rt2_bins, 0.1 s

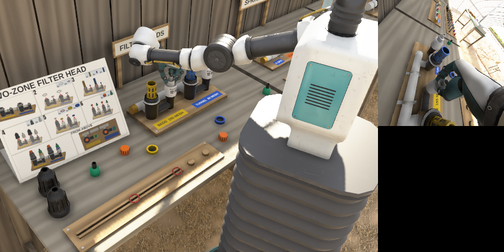R 553 -291 151, -1 -1 -100, -66 -75 1, 16, tips 7 31 123, 24 56 124, 8 68 126, -10 40 59, -21 40 54. Base. Camera -16 839 987, 29 -70 -65, -90 -43 6

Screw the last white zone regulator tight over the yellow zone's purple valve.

0 131 126 129 126 127 132 251 129 128 128 128 128 128 128 128 128 128 128 128 128 128 127 128 128 128
